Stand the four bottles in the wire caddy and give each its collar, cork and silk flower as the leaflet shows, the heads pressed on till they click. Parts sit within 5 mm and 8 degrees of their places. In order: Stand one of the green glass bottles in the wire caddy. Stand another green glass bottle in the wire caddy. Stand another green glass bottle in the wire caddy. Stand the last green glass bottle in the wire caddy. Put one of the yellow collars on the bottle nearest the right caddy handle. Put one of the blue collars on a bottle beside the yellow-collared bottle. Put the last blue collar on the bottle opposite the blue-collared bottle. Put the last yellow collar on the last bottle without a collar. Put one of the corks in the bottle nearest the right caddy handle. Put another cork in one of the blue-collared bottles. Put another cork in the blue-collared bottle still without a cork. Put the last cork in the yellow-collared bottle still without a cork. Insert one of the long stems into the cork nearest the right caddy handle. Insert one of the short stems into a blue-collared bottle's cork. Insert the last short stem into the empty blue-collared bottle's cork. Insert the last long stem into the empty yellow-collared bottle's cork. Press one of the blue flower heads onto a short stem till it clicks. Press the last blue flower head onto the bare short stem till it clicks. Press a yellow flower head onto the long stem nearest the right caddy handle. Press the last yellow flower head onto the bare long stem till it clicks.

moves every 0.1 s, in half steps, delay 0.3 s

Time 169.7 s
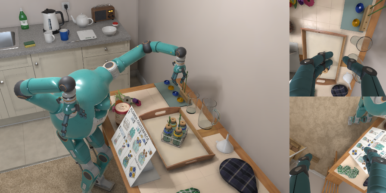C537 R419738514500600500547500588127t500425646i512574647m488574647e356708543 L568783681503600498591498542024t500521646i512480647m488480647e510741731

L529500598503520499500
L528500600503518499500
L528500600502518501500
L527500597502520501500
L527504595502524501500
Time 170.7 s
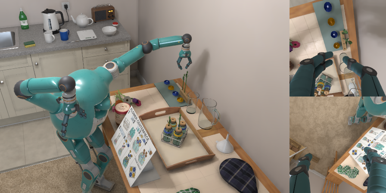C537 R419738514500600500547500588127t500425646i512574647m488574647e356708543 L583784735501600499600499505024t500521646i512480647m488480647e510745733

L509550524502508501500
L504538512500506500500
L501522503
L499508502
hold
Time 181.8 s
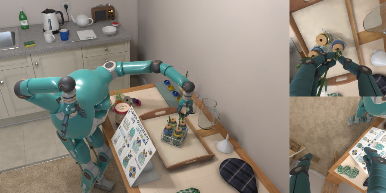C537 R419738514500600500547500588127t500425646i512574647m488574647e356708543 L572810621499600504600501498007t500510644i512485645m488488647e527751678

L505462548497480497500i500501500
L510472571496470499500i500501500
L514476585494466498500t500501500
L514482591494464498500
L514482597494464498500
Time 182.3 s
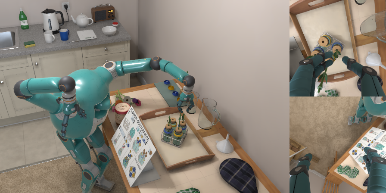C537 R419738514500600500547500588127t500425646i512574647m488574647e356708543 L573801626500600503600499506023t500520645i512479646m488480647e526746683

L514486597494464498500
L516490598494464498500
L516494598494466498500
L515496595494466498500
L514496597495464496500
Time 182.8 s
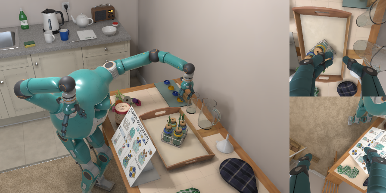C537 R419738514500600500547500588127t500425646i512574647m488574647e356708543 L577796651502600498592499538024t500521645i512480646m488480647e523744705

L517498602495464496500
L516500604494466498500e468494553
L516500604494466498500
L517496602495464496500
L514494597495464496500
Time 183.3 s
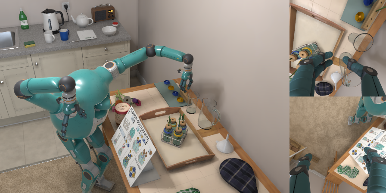C537 R419738514500600500547500588127t500425646i512574647m488574647e356708543 L582795678506600494574499567024t500521645i512480646m488480647e516744723

L513494593494464498500
L514490591494464498500
L515486595495464496500
L516482598495466496500
L515478595494466498500
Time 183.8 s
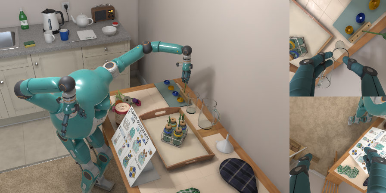C537 R419738514500600500547500588127t500425646i512574647m488574647e356708543 L586794705511599491548503587024t500521645i512480646m488480647e509744734

L514478591494466498500
L511480573497470497500
L510482560499474497500
L507486542498480499500
L504492527498488499500
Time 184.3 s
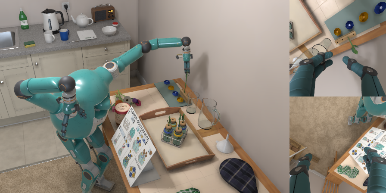C537 R419738514500600500547500588127t500425646i512574647m488574647e356708543 L590789731516598489518508598024t500521645i512480646m488480647e507744737

L502496513
hold
hold
hold
L506520502500498500500
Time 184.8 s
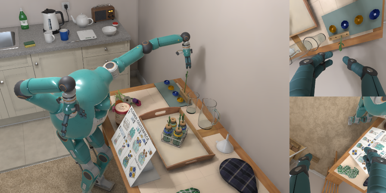C537 R419738514500600500547500588127t500425646i512574647m488574647e356708543 L592785741519598490502510600024t500521645i512480646m488480647e509745734

L511542504
L510554501
L504554501
L500542500
L497528501
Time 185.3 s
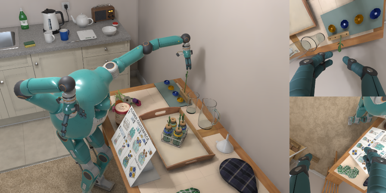C537 R419738514500600500547500588127t500425646i512574647m488574647e356708543 L593790741519598490502509600024t500521645i512480646m488480647e509746734

L500514500
hold
hold
hold
Lt500495500i500506499m500503501
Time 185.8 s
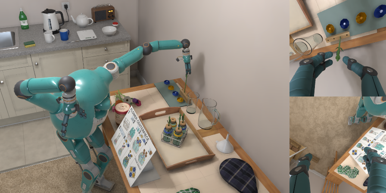C537 R419738514500600500547500588127t500425646i512574647m488574647e356708543 L593800742519598490502509600024t500521645i512480646m488480647e508749737

Lt500493499i500507498
Lt500493499i500507498
Lt500493499i500507498m500504500
Lt500493498i500506497m500504499
Lt500493498i500506497m500505499
Lt500493498i500506497m500505499
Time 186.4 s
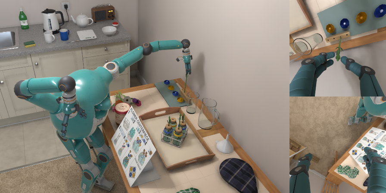C537 R419738514500600500547500588127t500425646i512574647m488574647e356708543 L594800742519598490502510600014t500515645i512486645m488482648e508749736

Li500506497
hold
Li500507497m500502500
hold
hold
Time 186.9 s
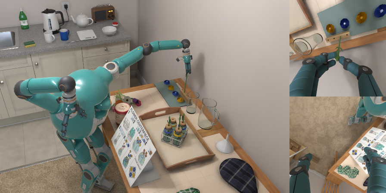C537 R419738514500600500547500588127t500425646i512574647m488574647e356708543 L594800742519598490502510600004t500510644i512488643m488489647e508749736

L500484500
L500466500
L500458500
L499456497
L498456499
L499456497
L496454486502502501500
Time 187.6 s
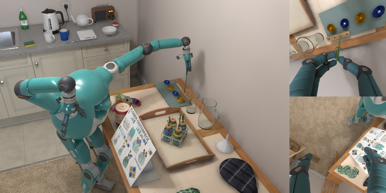C537 R419738514500600500547500588127t500425646i512574647m488574647e356708543 L594794742519598490502510600003t500509644i512488643m488490647e509748735

L493446470502504501500
L487438451500508500500
L481434437500510500500e487468502
L478432427500510500500
L477432423500510500500
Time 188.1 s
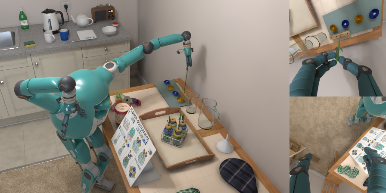C537 R419738514500600500547500588127t500425646i512574647m488574647e356708543 L593781738519598491503509600003t500509644i512488643m488490647e510743732

L478442419500512500500
L476450412499512502500
L473460409499512502500
L472470406499512502500
L471480402500514500500
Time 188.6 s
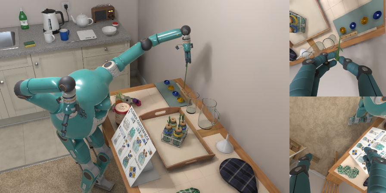C537 R419738514500600500547500588127t500425646i512574647m488574647e356708543 L587763719519598489513508599003t500509644i512488643m488490647e508736731

L472490400500514500500
L472496400499512502500
L474500401499512502500e508490477
L472502400497512501500e508486475
L472502400497512501500
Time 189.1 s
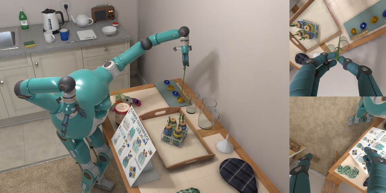C537 R419738514500600500547500588127t500425646i512574647m488574647e356708543 L579755693517598488525508597003t500509644i512488643m488490647e509733728

L472506400500514500500
L471508402500514500500
L472512400499514502500
L472514400499512502500
L471518402500512500500
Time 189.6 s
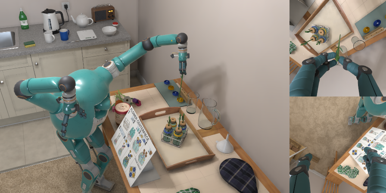C537 R419738514500600500547500588127t500425646i512574647m488574647e356708543 L571756666515598486536508593003t500509644i512488643m488490647e512731720

L474518407498514499500
L478518421498512499500
L483518436500510500500
L488514454499508502500
L491508470
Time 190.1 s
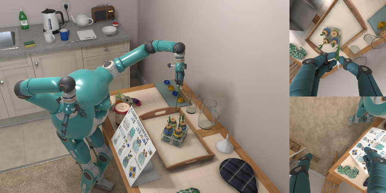C537 R419738514500600500547500588127t500425646i512574647m488574647e356708543 L563760639512598484547509588003t500509644i512488643m488490647e517730707

L496502486498502499500e498492493
hold
L499500502
hold
hold
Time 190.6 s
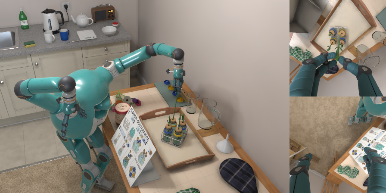C537 R419738514500600500547500588127t500425646i512574647m488574647e356708543 L560764627511598483552509585003t500509644i512488643m488490647e519730700

L501500504
L499500510
L497500514
L496502511
L496504511
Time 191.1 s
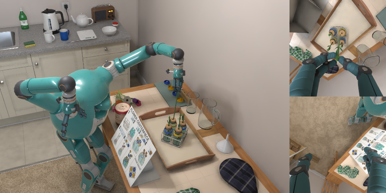C537 R419738514500600500547500588127t500425646i512574647m488574647e356708543 L560764628511598482552509585003t500509644i512488643m488490647e519730701

L498504512
L499506508
L499510502
L500512500
L500512500
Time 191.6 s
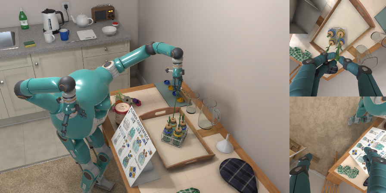C537 R419738514500600500547500588127t500425646i512574647m488574647e356708543 L559764631511598482552509585003t500509644i512488643m488490647e518730704

L500510500
L500508500
hold
L500502500
hold
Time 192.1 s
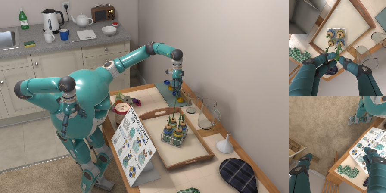C537 R419738514500600500547500588127t500425646i512574647m488574647e356708543 L559767632511598482552509585003t500509644i512488643m488490647e518731705

hold
L498520499
L498542499503500499500
L496560499
L495566496501500498500
L495572496501500498500
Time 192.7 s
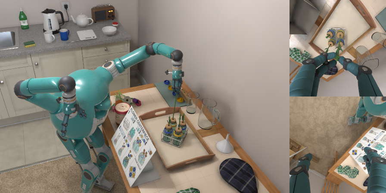C537 R419738514500600500547500588127t500425646i512574647m488574647e356708543 L559769631511598482552509585003t500509644i512488643m488490647e518732706

L494570498501500496500
L494566498
L494558498501500498500
L496544499
L498528499
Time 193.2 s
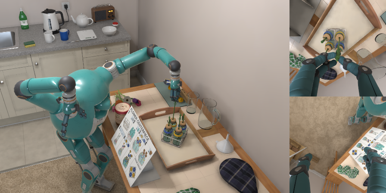C537 R419738514500600500547500588127t500425646i512574647m488574647e356708543 L558787631513598484552507585003t500509644i512488643m488490647e520738709

L498512499
hold
L500500500
hold
Lt500496499i500505498
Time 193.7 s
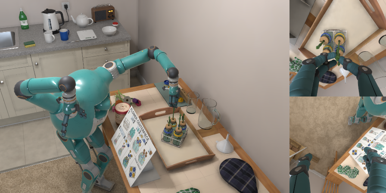C537 R419738514500600500547500588127t500425646i512574647m488574647e356708543 L557797631514598484552506585003t500509644i512488643m488490647e521741710

Lt500499499i500502499
L500502500t500501500i500499500m500499500
L500500500t500502500i500498500m500497500
Lt500503500i500497500m500496500
L500496500t500504500i500496500m500495500
L500494500t500514501i500486502m500485500
